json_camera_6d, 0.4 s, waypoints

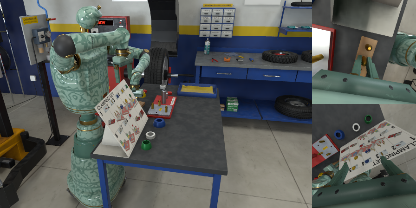R -169 -138 1230, 0 91 41, -48 36 -80, 95. L -147 17 1608, -2 97 25, -98 -8 20, 15. Base. Camera 723, -1 -91 -41
{"right": {"position": [-0.169, -0.138, 1.230], "rotation": [0.879, 0.194, -0.435, -0.476, 0.364, -0.800], "gripper": 0.095}, "left": {"position": [-0.147, 0.017, 1.608], "rotation": [-0.214, 0.239, -0.947, -0.976, -0.075, 0.202], "gripper": 0.015}, "base": [0.000, 0.000, 0.000]}

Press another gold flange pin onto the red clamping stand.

{"right": {"position": [-0.169, -0.138, 1.230], "rotation": [0.879, 0.194, -0.435, -0.476, 0.364, -0.801], "gripper": 0.095}, "left": {"position": [-0.147, 0.008, 1.605], "rotation": [-0.214, 0.239, -0.947, -0.976, -0.075, 0.202], "gripper": 0.000}, "base": [0.000, 0.000, 0.000]}
